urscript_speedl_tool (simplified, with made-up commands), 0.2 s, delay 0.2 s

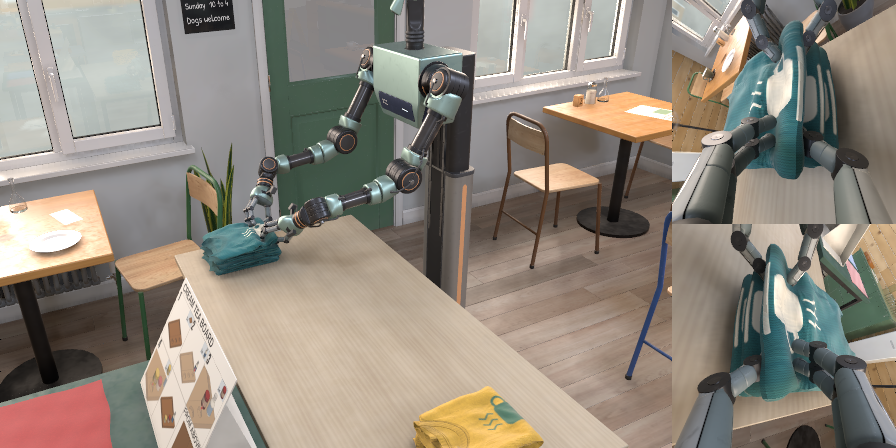R -317 949 1994, -15 60 -79, -70 -62 -34, 17, tips 0 -18 145, 12 16 147, -12 16 146. L -263 950 1883, -74 57 35, 67 67 33, 16, tips 0 17 146, 12 -16 147, -12 -16 147. Base. Camera 1035, -2 43 90, 100 4 0

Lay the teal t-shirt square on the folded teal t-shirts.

right: speedl(in_tool([0.002, -0.009, 0.001, 0.11, 0.01, 0.10]), a=5)
right: rq_move(206)
right: set_thumb([0.000, -0.012, -0.002])
right: set_index([0.000, 0.014, 0.000])
right: set_middle([0.000, 0.013, -0.003])
left: speedl(in_tool([0.002, 0.009, 0.000, -0.21, -0.01, -0.17]), a=5)
left: rq_move(202)
left: set_thumb([0.000, 0.012, -0.001])
left: set_index([0.000, -0.014, 0.000])
left: set_middle([0.000, -0.007, -0.001])
set_base([0.000, 0.000, 0.00])
